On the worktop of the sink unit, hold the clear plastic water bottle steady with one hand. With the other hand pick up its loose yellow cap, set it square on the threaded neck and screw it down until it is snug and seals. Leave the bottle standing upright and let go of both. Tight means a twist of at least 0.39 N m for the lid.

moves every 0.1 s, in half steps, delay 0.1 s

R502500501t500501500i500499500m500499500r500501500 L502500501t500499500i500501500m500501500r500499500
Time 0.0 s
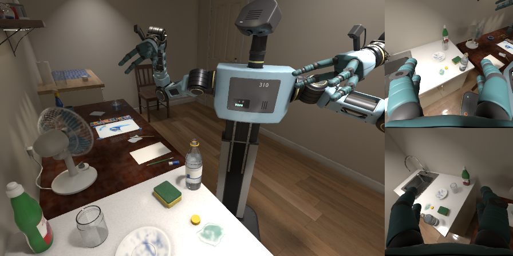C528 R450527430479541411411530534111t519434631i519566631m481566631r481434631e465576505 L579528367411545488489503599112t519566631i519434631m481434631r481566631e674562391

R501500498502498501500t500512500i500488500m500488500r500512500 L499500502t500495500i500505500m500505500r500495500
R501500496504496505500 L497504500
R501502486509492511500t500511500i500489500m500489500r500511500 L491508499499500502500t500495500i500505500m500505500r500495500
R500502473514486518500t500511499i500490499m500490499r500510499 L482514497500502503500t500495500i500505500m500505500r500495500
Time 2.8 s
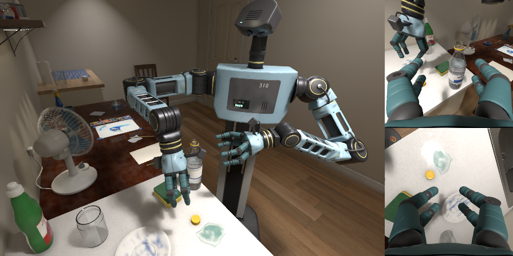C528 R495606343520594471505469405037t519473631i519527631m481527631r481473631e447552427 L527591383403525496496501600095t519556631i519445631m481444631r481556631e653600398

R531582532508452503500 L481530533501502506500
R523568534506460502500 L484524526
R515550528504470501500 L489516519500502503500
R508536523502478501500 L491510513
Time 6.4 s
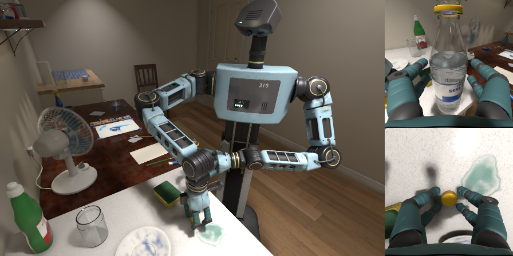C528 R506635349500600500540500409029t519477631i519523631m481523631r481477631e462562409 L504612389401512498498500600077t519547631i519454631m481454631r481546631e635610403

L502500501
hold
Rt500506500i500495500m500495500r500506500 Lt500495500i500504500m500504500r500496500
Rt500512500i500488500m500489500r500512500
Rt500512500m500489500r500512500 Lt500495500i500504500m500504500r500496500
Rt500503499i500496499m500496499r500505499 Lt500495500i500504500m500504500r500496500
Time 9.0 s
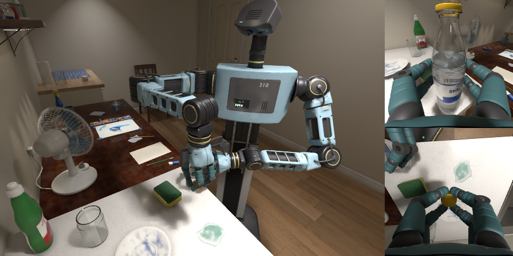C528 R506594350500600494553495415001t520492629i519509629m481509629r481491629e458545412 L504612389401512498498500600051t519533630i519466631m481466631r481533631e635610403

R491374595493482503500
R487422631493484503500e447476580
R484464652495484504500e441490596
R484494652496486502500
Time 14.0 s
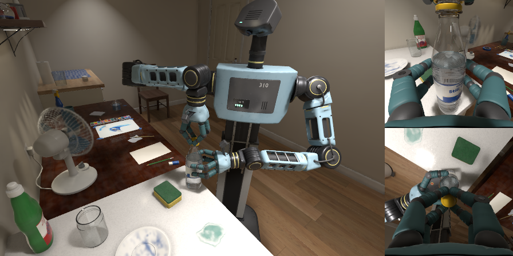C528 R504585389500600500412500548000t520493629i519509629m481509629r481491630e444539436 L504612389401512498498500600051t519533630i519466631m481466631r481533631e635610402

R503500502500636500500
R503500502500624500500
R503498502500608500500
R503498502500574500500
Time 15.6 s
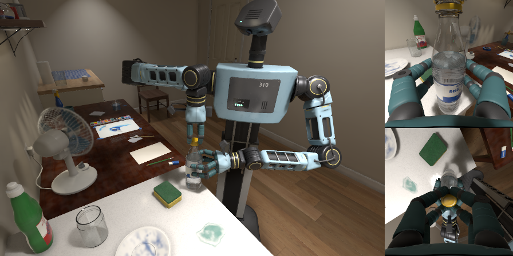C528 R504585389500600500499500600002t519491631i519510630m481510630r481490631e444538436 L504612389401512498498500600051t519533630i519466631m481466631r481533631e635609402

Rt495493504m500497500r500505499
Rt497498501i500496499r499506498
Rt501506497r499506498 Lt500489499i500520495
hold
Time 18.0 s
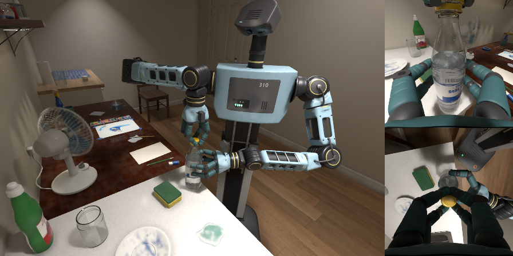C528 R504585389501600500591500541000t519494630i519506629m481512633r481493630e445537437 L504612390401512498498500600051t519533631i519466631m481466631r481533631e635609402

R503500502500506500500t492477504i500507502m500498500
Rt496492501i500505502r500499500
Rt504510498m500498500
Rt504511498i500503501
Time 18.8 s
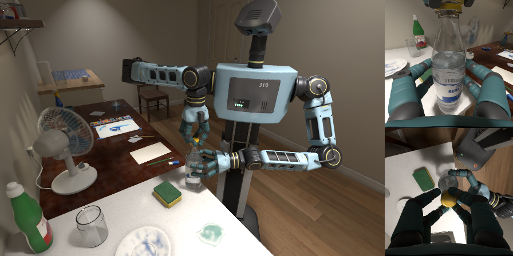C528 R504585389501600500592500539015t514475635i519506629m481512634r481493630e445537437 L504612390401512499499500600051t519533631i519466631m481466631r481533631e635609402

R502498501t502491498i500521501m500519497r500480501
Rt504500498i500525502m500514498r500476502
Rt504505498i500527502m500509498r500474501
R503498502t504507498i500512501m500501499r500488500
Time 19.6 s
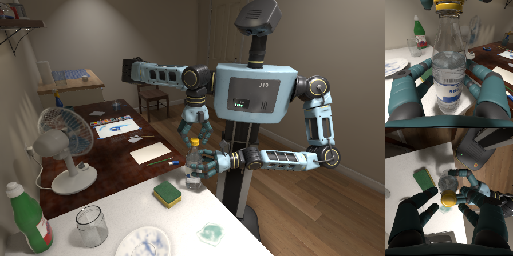C528 R504585389500600500592500538039t518473631i519528631m481527631r481472631e445537437 L504612389401512497497500600051t519533631i519466631m481466631r481533631e634610403

hold
hold
hold
R503494502500498500500t500488500i500512500m500512500r500488500 Lt500494499i500510498m500510498r500491499
R503490502499496502500t500483500i500517500m500517500r500483500e503490500 Lt500499500i500499500m500501500r500501500
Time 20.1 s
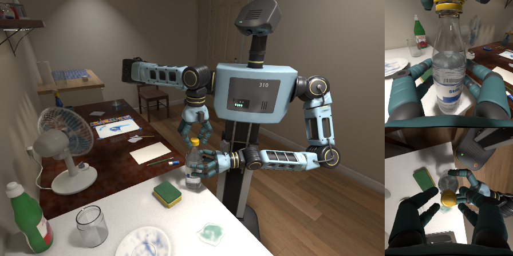C528 R504585389500600500592500538037t518473631i519526631m481526631r481474631e445537437 L504612389401512497497500600051t519533631i519466631m481466631r481533631e634610403

R503480502499490502500 Lt500502500i500498500m500498500r500502500
R503472502497486500500 Lt500504500i500496500m500496500r500504500
R503464502497482500500 Lt500511500i500491500m500490500r500509500
R503458502497480500500 L504498501t500524499i500477499m500476499r500524499
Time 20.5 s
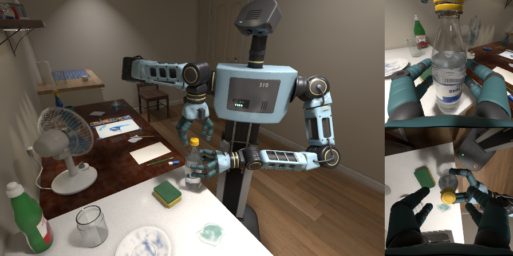C528 R504582389500600499590500543069t518457631i519542631m481542631r481458631e445535437 L504612389401512497497500600058t519537631i519462631m481462631r481537631e634610403

R502456501496480502500 L510500503t500526500i500476500m500476500r500525500
R503454502496478502500 L518498503t500517500i500483500m500483500r500518500
R503456502496478502500 L532498503t500506500
R503456502496480502500 L545496503
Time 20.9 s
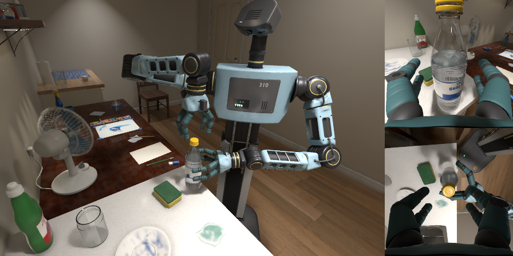C528 R504575389500600497585502553070t518457631i519543631m481543631r481457631e445534437 L506612389401512497497500600107t519563631i519439631m481439631r481561631e635610403

R503460502497482500500 L561492504t500499500
R503466502497484500500 L571486504
R503474502497486500500 L576480503
R503480502 L578476505
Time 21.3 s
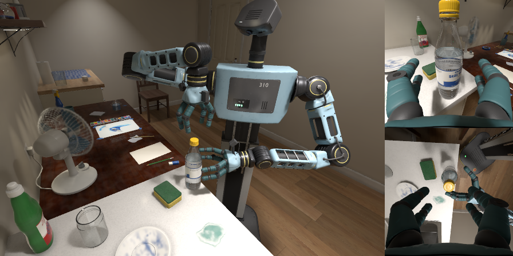C528 R504569389500600495579503561070t518457631i519543631m481543631r481457631e446532437 L515611390401512497497500600108t519562631i519438631m481438631r481562631e643608404

L573472505
R502494501 L565470505
L551474505
L536478504
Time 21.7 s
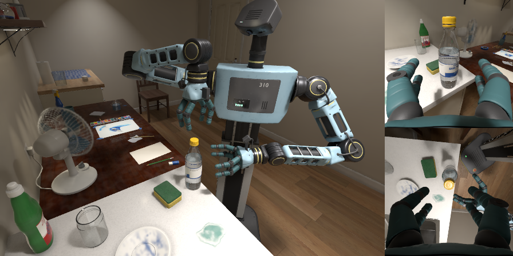C528 R504568389500600494577504563070t518457631i519543631m481543631r481457631e446531437 L526607390401512497497500600108t519562631i519438631m481438631r481562631e655603404

L522486504
hold
hold
hold
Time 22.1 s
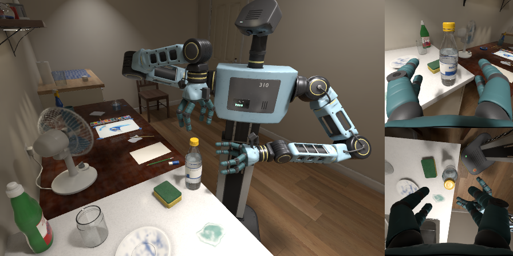C528 R504568389500600494577504563070t518457631i519543631m481543631r481457631e446531437 L529604390401512497497500600108t519562631i519438631m481438631r481562631e660600404

hold
hold
hold
hold
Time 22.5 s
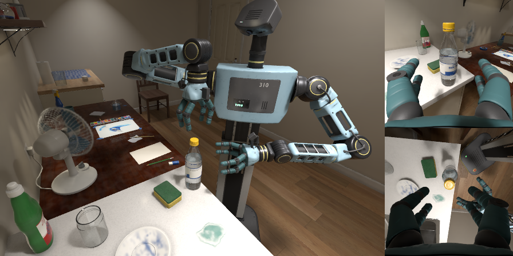C528 R504568389500600494577504563070t518457631i519543631m481543631r481457631e446531437 L529604390401512497497500600108t519562631i519438631m481438631r481562631e660599404

hold
hold
hold
hold
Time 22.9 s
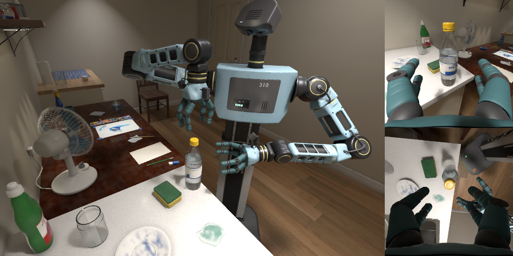C528 R504568389500600494577504563070t518457631i519543631m481543631r481457631e446531437 L529604390401512497497500600108t519562631i519438631m481438631r481562631e660599404

done
